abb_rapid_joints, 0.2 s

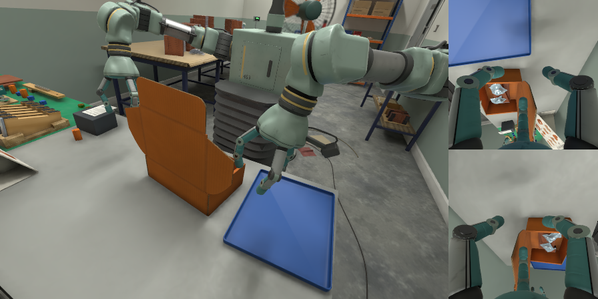R joints 110 41 -105 94 -102 85 62, 567 -192 200, 19 19 -96, -81 58 -5, 73, tips 0 -45 147, 38 22 147, -38 22 147. L joints 105 51 -96 93 -109 96 49, 558 279 199, 18 -18 -97, 80 60 3, 73, tips 0 45 147, 39 -22 147, -38 -22 147. Torso joints 257. Base. Camera 888 412 476, -69 -47 -55, -60 79 8
T_ROB_R: MoveAbsJ [110.0,40.9,-105.1,94.2,-101.9,85.4,61.9], vmax, fine, tool0;
T_ROB_R: g_MoveTo 73.2;
T_ROB_R: Set_thumb [0.0,-44.8,146.7];
T_ROB_R: Set_index [38.5,22.5,146.6];
T_ROB_R: Set_middle [-38.4,22.5,146.6];
T_ROB_L: MoveAbsJ [104.7,51.1,-96.4,92.9,-108.7,95.8,49.3], vmax, fine, tool0;
T_ROB_L: g_MoveTo 73.1;
T_ROB_L: Set_thumb [0.0,44.7,146.7];
T_ROB_L: Set_index [38.5,-22.3,146.7];
T_ROB_L: Set_middle [-38.5,-22.3,146.8];
Set_torso [257.3];
Set_base [0.0,0.0,0.0];

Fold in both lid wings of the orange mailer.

T_ROB_R: MoveAbsJ [109.2,35.7,-103.7,94.4,-102.8,84.9,67.7], vmax, fine, tool0;
T_ROB_R: g_MoveTo 73.6;
T_ROB_R: Set_thumb [0.0,-45.0,146.8];
T_ROB_R: Set_middle [-38.5,22.5,146.6];
T_ROB_L: MoveAbsJ [103.8,46.6,-94.9,95.1,-110.0,94.9,57.0], vmax, fine, tool0;
T_ROB_L: g_MoveTo 73.3;
T_ROB_L: Set_index [38.9,-22.4,146.8];
T_ROB_L: Set_middle [-38.8,-22.4,146.8];
Set_base [0.0,-0.1,0.0];
